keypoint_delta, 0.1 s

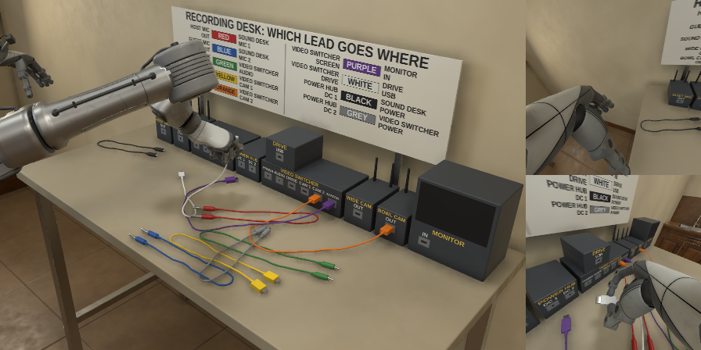R -100 626 1319, 14 91 40, 94 0 -34, 2, tips 18 38 122, 29 63 123, 7 49 67, -11 47 60. L -708 516 1625, 42 91 -2, -6 0 -100, 104, tips 9 10 133, 25 -112 135, 6 -113 135, -11 -113 131. Base. Camera 1609, 0 45 89, 100 0 0

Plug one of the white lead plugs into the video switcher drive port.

R536512480520499493509499491t503515494i493486493m500499500r500499501 L500500500499501501499501501 B500500500
